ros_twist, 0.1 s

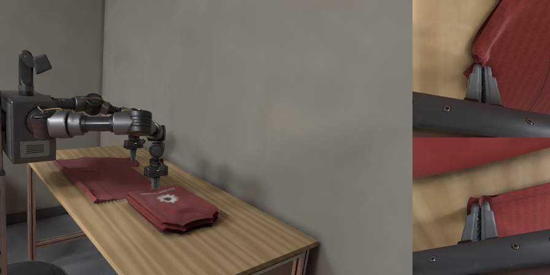R 550 -347 15, 1 0 -100, -100 1 -1, 3. L 681 151 15, 1 0 -100, -100 1 -1, 3. Base. Camera -320 -1766 665, 62 75 -22, 78 -61 10

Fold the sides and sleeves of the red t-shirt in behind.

right_twist: {linear: {x: -0.002, y: -0.002, z: 0.020}, angular: {x: 0.00, y: 0.00, z: 0.00}}
right_gripper: {position: 0.001}
left_twist: {linear: {x: -0.009, y: -0.003, z: 0.054}, angular: {x: 0.00, y: 0.00, z: 0.00}}
left_gripper: {position: 0.000}
cmd_vel: {linear: {x: 0.000, y: 0.000}, angular: {z: 0.00}}
